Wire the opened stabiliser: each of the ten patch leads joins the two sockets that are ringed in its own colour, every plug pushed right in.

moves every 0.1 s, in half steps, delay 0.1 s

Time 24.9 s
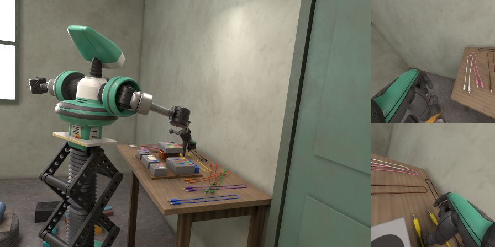C509 R514629741501597524541478589047t515504623i515589624m506544574r490540566l479539560e497556630 L374569772527596489463500407010t518471606i518436608m506457574r490460566l479461560e279539711

R503462502
R500474500
hold
hold
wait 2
R500494500502502504500
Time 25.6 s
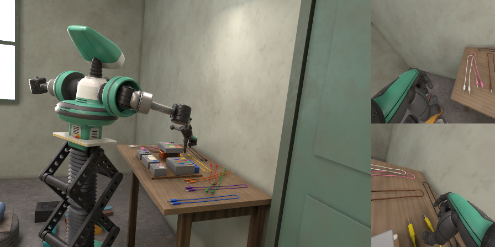C509 R515624742501597524541478589047t515504623i515589624m506544574r490540566l479539560e498552629 L374569772527596489463500407010t518471606i518436608m506457574r490460566l479461560e279539711

R503492499503506507500
R507494497505516515500
R511502498507524523500
R515512498510534530500
R518518497511542535500t500502498i500497495
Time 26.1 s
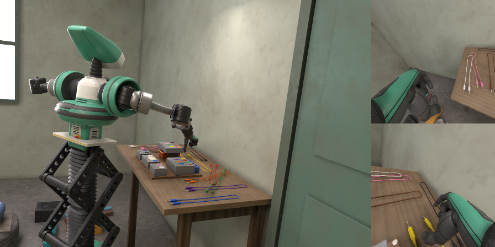C509 R516623741493596527551480583047t515504623i515589624m506544574r490540566l479539560e498553628 L373569772527596489463500407010t518471606i518436608m506457574r490460566l479461560e279539711

R518526495510546537500t500506492i500492487
R517528496506544535500t501512485i501489485
R513532499503536528500t501512486i501489489
R509530501503526521500t501511492i501490496
R506526499502514511500t501509497i501491499
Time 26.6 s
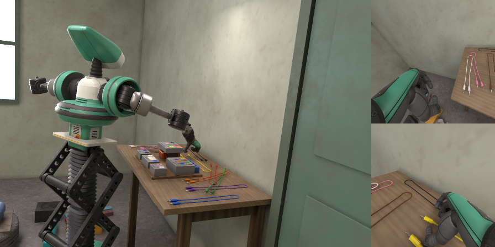C509 R520629741477589539582496557029t516516609i516577609m506544574r490540566l479539560e496560629 L374569772527596489463500407010t518471606i518436608m506457574r490460566l479461560e279539711

R501520498501506506500t501510499i500495500
R501510498i501495500
Rt500498499i501497499l500500499
Rt500504497i502489495m500500497r500500498l500500498
Rt500499500i500498500m501500500r499500500l501500500
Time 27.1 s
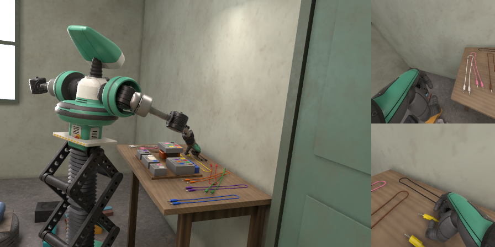C509 R521634741474587542586500552013t517527606i518567608m506543574r490540566l479539560e494562630 L374569772527596489463500407010t518471606i518436608m506457574r490460566l479461560e279539711

Rt500502501m500500501r500500501l500500501
Rt501502500i500499501m500500501r500500501l500500501
Rt501511496i502489495m500500497r500500497l500500498
Rt500501500i499501500m500500501r500500499l501500500
R500502500i499505502m500500501r500500501
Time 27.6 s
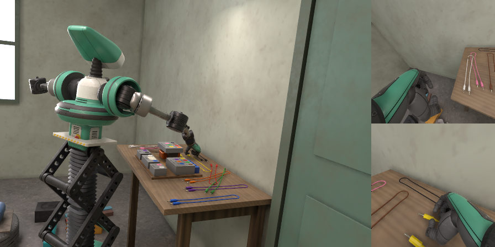C509 R521634741475587542586500552005t518532605i519560606m506543573r490540566l478539559e494562630 L374569772527596489463500407010t518471606i518436608m506457574r490460566l479461560e279539711

R499508502l500500501
R495516504r500500501
R496520502
R497518501
R500514500
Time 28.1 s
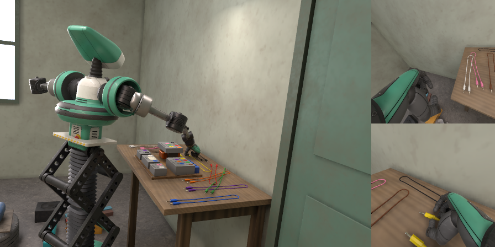C509 R520636742474587542586500552009t517530606i518564608m506543574r490540566l478539560e493564631 L374569772527596489463500407010t518471606i518436608m506457574r490460566l479461560e279539711

R500508500
hold
Rt500499501
Rt500502501i500498501
Rt500504501i500496501
Ri500495500
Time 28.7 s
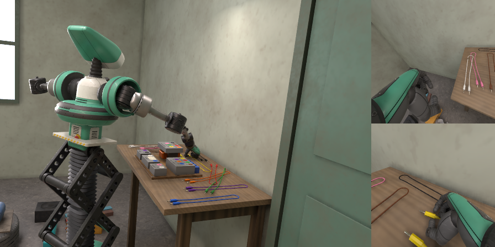C509 R520638742475587542586500552009t517530606i518564608m506543574r490540566l478539560e493565632 L373569772527596489463500407010t518471606i518436608m506457574r490460566l479461560e279539711

Rt500504500i501495500
Ri501495500
R500504500i501495500
Rt500501498i501496498
Rt501511493i502488492m500500498r500500497l501500498
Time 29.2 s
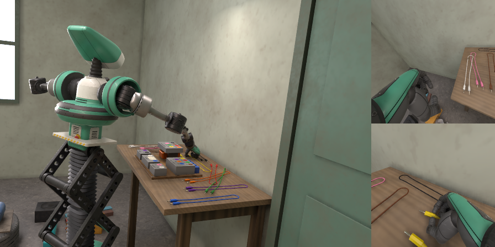C509 R520638742475587542586500552002t518534607i519558608m506543574r490540566l478539560e493565632 L373569772527596489463500407010t518471606i518436608m506457574r490460566l479461560e279539711

Rt502520487i504482486m500500497
Rt502522486i504480485m500500497r500500497l501500497
Rt503523486i505479485m500500497r500500497
Rm500500497r500500497l501500497
Rm500500497r500500497
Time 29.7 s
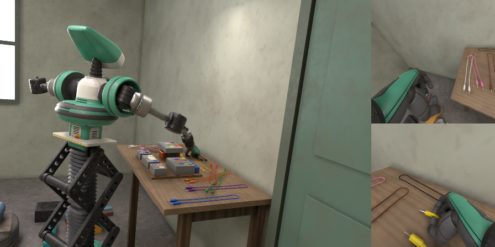C509 R520638742475587542586500552000t518536605i519556607m507543571r490540563l479539557e493565632 L373569772527596489463500407010t518471606i518436608m506457574r490460566l479461560e279539711

Rm500500497r500500497l500500498
Rm500500497r500501497l500500498
R500500500
R500488500m500500497r500501498l500501498
R500468500
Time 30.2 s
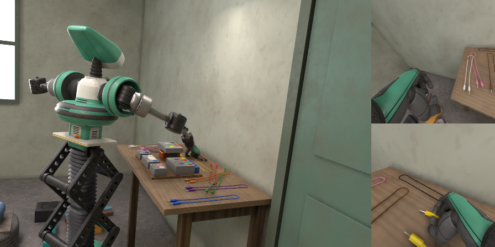C509 R520638742475587542586500552000t518536605i519556607m507544566r490540558l479539553e493565632 L373569772527596489463500407010t518471606i518436608m506457574r490460566l479461560e279539711

R500434500t503519488i504481487m500501498r500501498
R501410498t502515492i503485491m500501498l500501498e527454477
R498394499t501511494i502488493m500501498r499501498
R499394497501500503500t502514492i503486491r499501499l500501499
R498404492504508509500t503516490i503484489r499502500l500501500
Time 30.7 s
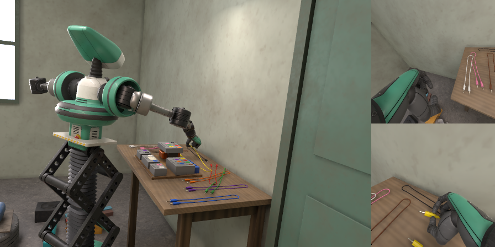C509 R520618742475587542586500552000t517536606i521556608m507545562r490542556l478541550e498556627 L374569772527596489463500407010t518471606i518436608m506457574r490460566l479461560e279539711

R498420485507516519500t503519488i502482487
R497436475511524528500t504521487i505480486m500500501
R498444466514532537500t504523485i505479484
R495448459517538544500t504521487i505480486
R493446458518540547500t503523485i505479484
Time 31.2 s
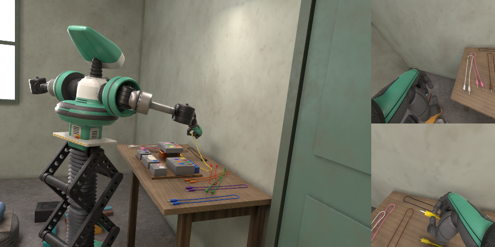C509 R519599736466576555593517534000t518536606i519556607m507545563r490543556l478542551e502550618 L374569772527596489463500407010t518471606i518436608m506457574r490460566l479461560e279539711

R493446458517540548500
R493446458517540548500
R493450458517540548500
R492450457517540548500
R491452459516538550500
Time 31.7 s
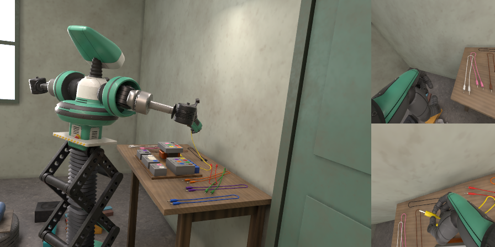C509 R518584726464550579585553506000t517536606i519556608m507545563r490543556l478542551e503548603 L374569772527596489463500407010t518471606i518436608m506457574r490460566l479461560e279539711

R491454459514538549500
R490456460514538549500
R490456460515538552500
R490460460515538552500
R490462460513536551500
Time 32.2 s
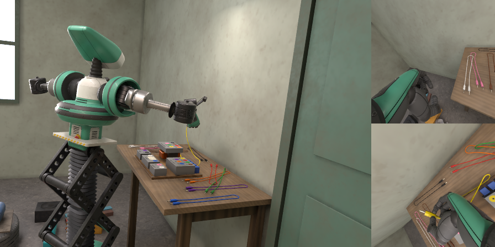C509 R516572716477525594552585490000t517536606i519556608m507545563r490543556l478542551e502544590 L374569772527596489463500407010t518471606i518436608m506457574r490460566l479461560e279539711

R490464460513536551500
R491464461513536553500
R489468462513536553500
R489470462512534552500
R489472462511532554500
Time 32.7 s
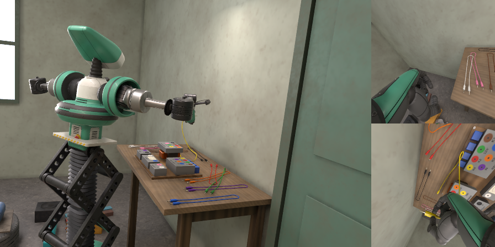C509 R514562705502509600504600491000t517536606i519556608m507545563r490543556l478542551e498539579 L374569772527596489463500407010t518471606i518436608m506457574r490460566l479461560e279539711

R489472462512532555500
R489476462512532555500t504521486i505480485
R490478463511530554500t504517490i504483489m500501499r500500499
R489480465510528556500t503513493i503487492
R489480465511528557500t502510495i502490494
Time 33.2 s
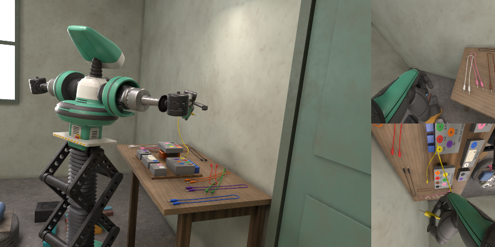C509 R512556695527507596455589506000t518536606i519556608m507545562r490543556l478542551e493534568 L374569772527596489463500407010t518471606i518436608m506457574r490460566l479461560e279539711

R490482463510526559500
R493484462510526559500t502513493i503487492e472488466
R492484464510524559500t502516491i503485490m500499501
R490484463510522559500t502512494i503489493
R493488462510520559500
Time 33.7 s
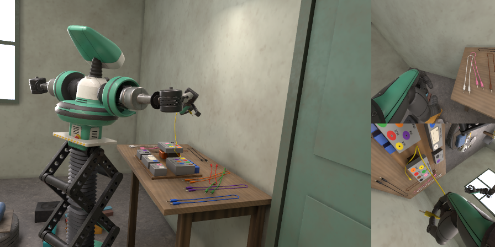C509 R510552686542518589420553527000t518535606i519556608m507545562r490543555l478542550e486529559 L374569772527596489463500407010t518471606i518436608m506457574r490460566l479461560e279539711

R493490462512520560500
R494494465510518559500t502510495i502490494
R494502468509514553500
R496524476507510542500
R498544485505506529500
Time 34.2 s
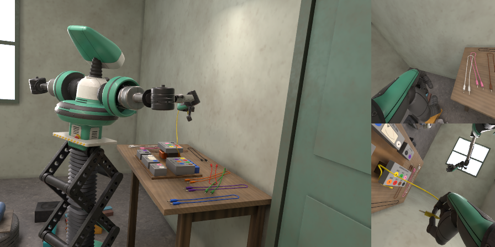C509 R509552676543534584410506543000t518535606i519556608m507545563r490543555l478542550e478527551 L373569772527596489463500407010t518471606i518436608m506457574r490460566l479461560e279539711

R498568492504502517500
R499582497
R498590499500500500500
R501592498e512526507
R498592499e516526512
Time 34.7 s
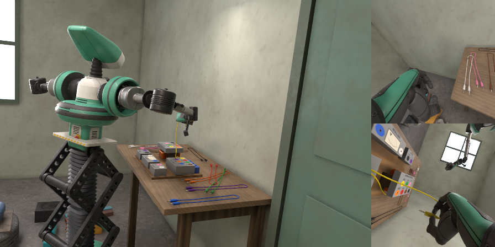C509 R509571675541536584411496545000t518535606i519556608m507545563r490543555l478542550e478531551 L374569772527596489463500407010t518471606i518436608m506457574r490460566l479461560e279539711

R498592499t502513493i503487492
R500592500t501510495i502490494
R500590500
R498582499
R498570499
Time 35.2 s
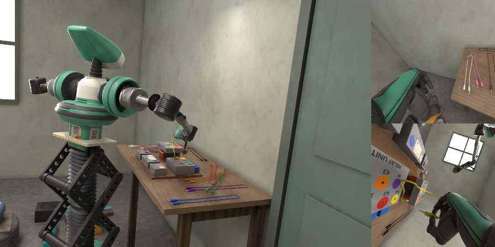C509 R509595675541536584411496545000t518535606i519556608m507545563r490543555l478542550e483536555 L374569772527596489463500407010t518471606i518436608m506457574r490460566l479461560e279539711

R498550499
R500530500
R501514498
hold
hold
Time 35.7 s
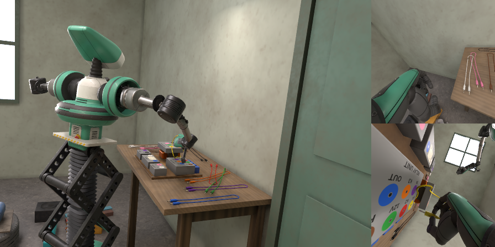C509 R509605675541536584411496545000t518535606i519556608m507545563r490543555l478542550e487538560 L374569772527596489463500407010t518471606i518436608m506457574r490460566l479461560e279539711

hold
hold
hold
hold
hold
